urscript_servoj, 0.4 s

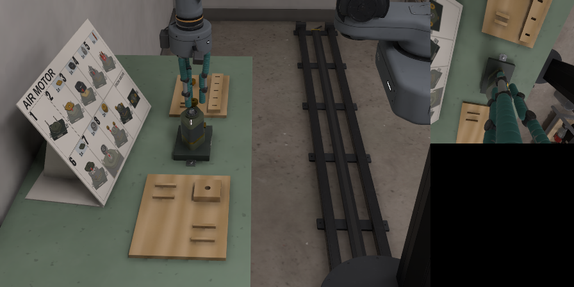R joints 4 3 43 104 -10 38 14, 591 -63 112, 0 -1 -100, -52 -86 1, 29. Torso joints 881. Base. Camera 457 1156 874, 5 -80 -60, -100 -5 -2
servoj([0.0771, 0.0533, 0.7526, 1.8130, -0.1819, 0.6685, 0.2473])
rq_move(197)
set_torso([0.881])
set_base([0.000, 0.000, 0.0000])

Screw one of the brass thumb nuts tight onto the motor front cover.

servoj([0.1897, -0.1045, 0.7519, 1.8159, -0.1781, 0.6611, -0.5552])
